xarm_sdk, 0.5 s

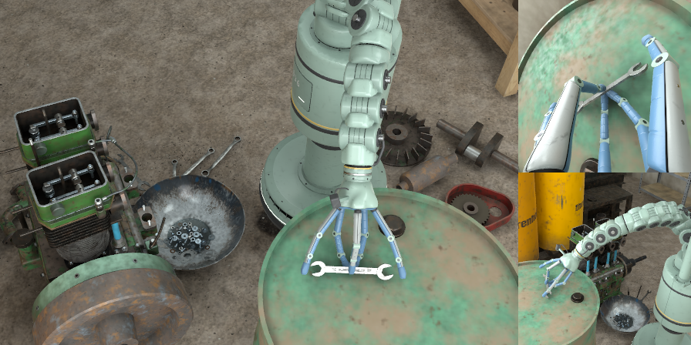R 328 673 885, 27 62 -74, -30 -68 -67, 1, tips 0 -5 191, 102 -33 189, 4 6 191, -4 6 191, -104 -34 189. Camera 847 1316 2221, -25 -56 -79, -93 37 3
arm.set_servo_cartesian([328.0, 673.4, 885.2, -137.6, 0.0, -23.6])
arm.set_gripper_position(4)
arm.move_thumb(0.0, -5.5, 191.0)
arm.move_index(102.4, -33.3, 189.1)
arm.move_middle(4.2, 5.8, 191.1)
arm.move_ring(-4.3, 5.9, 191.2)
arm.move_little(-103.7, -33.7, 189.3)

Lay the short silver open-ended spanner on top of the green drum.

arm.set_servo_cartesian([328.7, 672.6, 884.5, -137.7, -0.1, -23.7])
arm.set_gripper_position(0)
arm.move_thumb(0.0, -0.9, 188.5)
arm.move_index(102.3, -32.9, 189.2)
arm.move_middle(1.2, 1.8, 189.6)
arm.move_ring(-1.3, 1.9, 189.7)
arm.move_little(-104.2, -33.8, 189.1)
